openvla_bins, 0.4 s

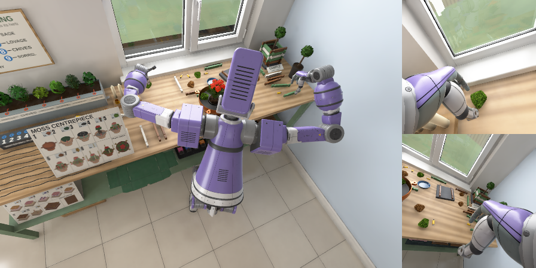R 538 -270 1195, -9 53 84, -5 -85 53, 43, tips 15 7 125, 15 86 125, 7 43 75, -10 40 66. L -383 -377 1448, 11 41 91, 60 70 -39, 33, tips 15 -14 125, 15 -80 126, 7 -44 74, -10 -40 66. Base. Camera 1947, 9 -53 -84

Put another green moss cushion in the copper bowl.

128 128 128 128 128 128 115 128 128 128 128 128 128 128 128 128 128 128 128 102 133 128 134 98 81 88 128 128 128 128 128 128 128 128 128 128 128 128 128 128 128
